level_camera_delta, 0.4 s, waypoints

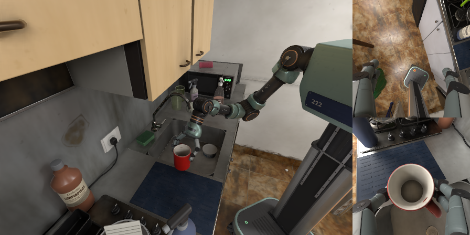R 14 556 528, -41 77 -49, -78 -1 63, 71, tips 0 -45 145, 12 43 147, -12 42 147. L 464 270 75, -20 96 -18, -72 -2 69, 126, tips 0 75 145, 12 -74 147, -12 -74 147. Camera 813, -2 56 83, 100 3 0

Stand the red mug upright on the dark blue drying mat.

R458504419500495500485t500528495i500477496m500477496 L500500500500500500500
